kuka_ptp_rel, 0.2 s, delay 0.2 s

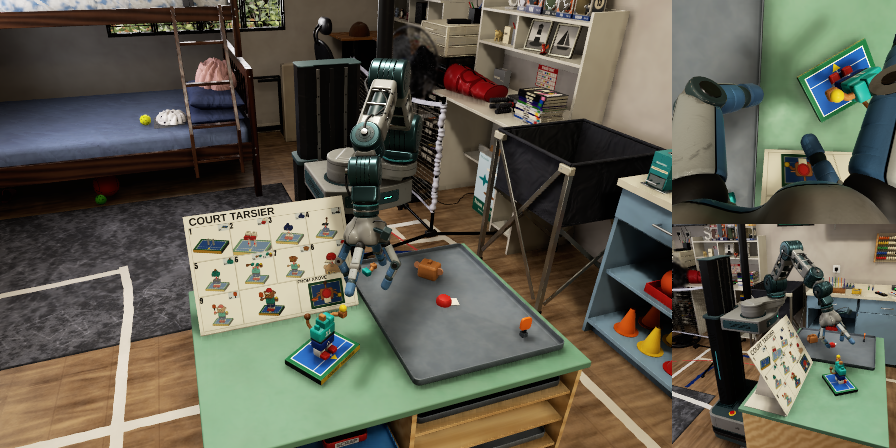R joints -54 92 35 96 -9 33 98, 571 -127 158, 29 -6 -95, -62 -78 -14, 65, tips 0 -42 158, 124 0 139, 0 42 158, -124 0 138. Torso joints 581. Base. Camera 1481 -499 839, -84 27 -47, 31 95 0

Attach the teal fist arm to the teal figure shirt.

PTP_REL {A1 -4.63, A2 3.67, A3 -3.98, A4 7.11, A5 -0.56, A6 -2.68, A7 -6.60}
GRIP(65.7)
